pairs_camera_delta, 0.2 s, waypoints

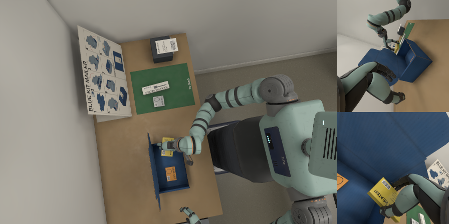R -3 170 1078, -2 15 99, -100 -6 -1, 52, tips 13 9 105, 17 76 107, 3 71 106. L 78 469 1006, -50 6 86, 38 91 16, 40, tips 13 -13 105, 18 -65 105, 3 -66 105. Base. Camera 1209, 2 -16 -99

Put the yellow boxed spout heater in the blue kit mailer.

R: position x=+0 y=+34 z=+1 rotation rx=-0.3 ry=-1.4 rz=-8.9 grip=-15 thumb thumb_x=-1 thumb_y=+9 thumb_z=+0 middle middle_x=+0 middle_y=-7 middle_z=-1 | L: position x=+0 y=+0 z=+0 rotation rx=-0.2 ry=+0.1 rz=-0.1 grip=-1 thumb thumb_x=+0 thumb_y=+0 thumb_z=+0 index index_x=+0 index_y=+0 index_z=+0 middle middle_x=+0 middle_y=+1 middle_z=+0 | base forward=+0 left=+0 turn_left=+0.0
